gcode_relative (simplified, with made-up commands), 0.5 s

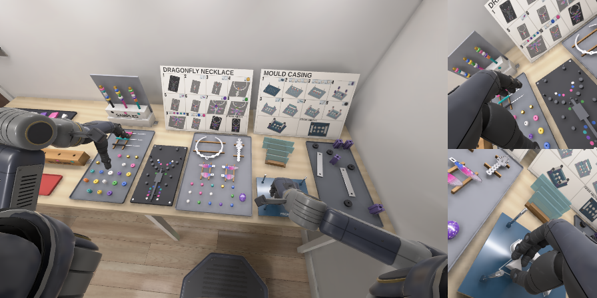R 371 -159 45, 1 1 -100, 100 -1 1, 9, tips 15 31 124, 25 56 126, 6 54 125, -10 43 55, -22 42 50. L 404 369 230, 0 0 -100, -100 0 0, 96, tips 15 12 123, 21 -106 124, 4 -106 125, -13 -107 122, -28 -104 102. Base. Camera 107 7 662, 60 5 -80, 9 -100 0

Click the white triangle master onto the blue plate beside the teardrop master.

T1 G91 G1 X-0.9 Y-0.7 Z-13.5 A-0.6 B0.5 C0.0 S0.2
T1 M100 (thumb) -0.4 -2.3 0.8
